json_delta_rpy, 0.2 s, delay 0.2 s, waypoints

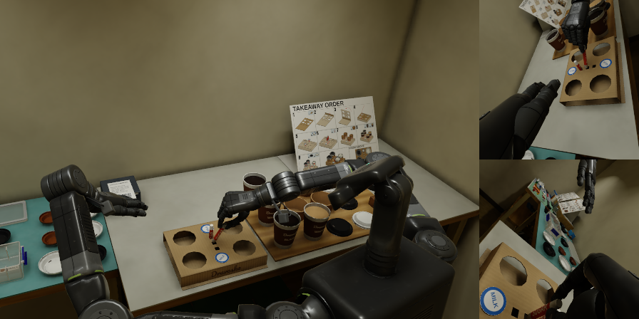R 499 81 122, 32 28 -90, 28 88 37, 1, tips 16 34 124, 16 55 126, 7 45 62, -10 43 56, -22 42 51. L 501 398 220, 0 0 -100, -43 90 0, 30, tips 56 -104 75, 26 -143 96, 4 -153 102, -18 -145 97, -40 -123 85. Base. Camera -311 611 933, 70 -49 -51, -54 -84 7

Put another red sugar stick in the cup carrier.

{"right": {"position": {"x": -4.9, "y": -2.3, "z": -3.4}, "rotation": {"roll": 0.1, "pitch": 0.1, "yaw": 0.1}, "grip": 0.00, "thumb": {"thumb_x": 1.3, "thumb_y": 15.9, "thumb_z": -5.1}, "index": {"index_x": 2.9, "index_y": -16.3, "index_z": -6.8}, "middle": {"middle_x": 0.0, "middle_y": -0.7, "middle_z": 0.8}, "ring": {"ring_x": -0.5, "ring_y": -0.4, "ring_z": -0.4}, "little": {"little_x": 0.7, "little_y": -0.8, "little_z": 0.7}}, "left": {"position": {"x": 0.1, "y": 1.0, "z": -0.5}, "rotation": {"roll": 0.1, "pitch": 0.0, "yaw": -0.2}, "grip": 0.30, "thumb": {"thumb_x": -0.4, "thumb_y": -0.3, "thumb_z": -0.3}, "index": {"index_x": -0.2, "index_y": -0.2, "index_z": -0.2}, "middle": {"middle_x": -0.1, "middle_y": 0.3, "middle_z": 0.2}, "little": {"little_x": 0.9, "little_y": 0.2, "little_z": -0.1}}, "base": {"forward": -0.4, "left": -0.2, "turn_left": 0.0}}
